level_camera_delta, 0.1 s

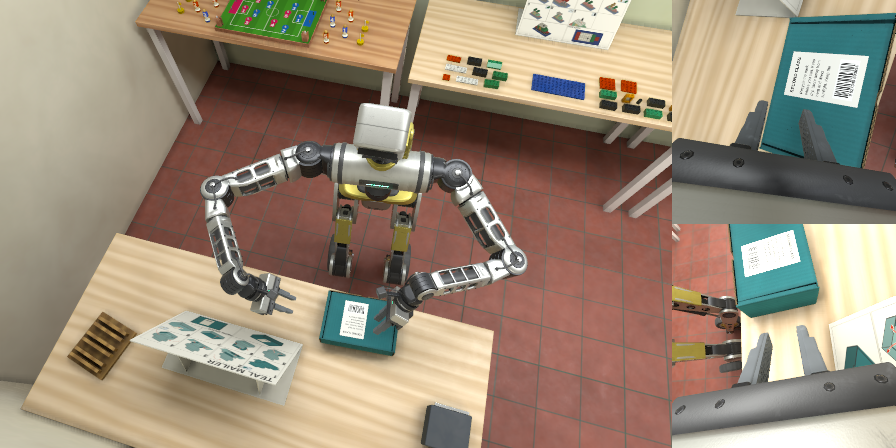R -171 1248 328, 63 76 -12, -18 0 -98, 30. L 96 1258 269, -54 78 -32, 14 46 88, 39. Base. Camera 2188, -2 90 43, 100 2 0

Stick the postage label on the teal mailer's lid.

R500500500500500500500 L549487502513504508513
